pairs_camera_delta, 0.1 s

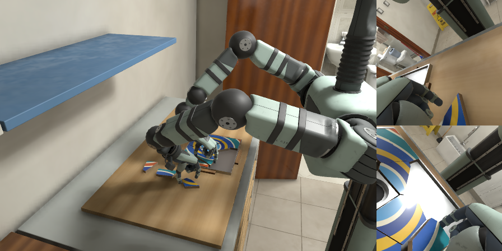R 64 121 1076, -11 86 51, 94 26 -22, 43, tips 14 2 105, 12 77 105, 6 38 53, -9 36 47. L 1 177 956, 0 89 46, -89 21 -41, 32, tips 12 -8 105, 12 -70 105, 5 -37 63, -8 -34 56. Base. Camera 639, 0 -89 -46

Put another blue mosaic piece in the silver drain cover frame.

R: position x=-4 y=-1 z=+3 grip=-15 thumb thumb_x=+0 thumb_y=+12 thumb_z=+0 index index_x=+1 index_y=-11 index_z=+0 middle middle_x=+0 middle_y=+0 middle_z=+0 ring ring_x=+0 ring_y=+0 ring_z=+0 | L: position x=+0 y=+8 z=+5 rotation rx=+0.0 ry=+0.5 rz=+0.2 grip=-2 thumb thumb_x=+0 thumb_y=-2 thumb_z=+0 index index_x=+0 index_y=+2 index_z=+0 middle middle_x=+0 middle_y=+0 middle_z=+0 ring ring_x=+0 ring_y=+0 ring_z=+0 | base forward=+0 left=+0 turn_left=+0.0
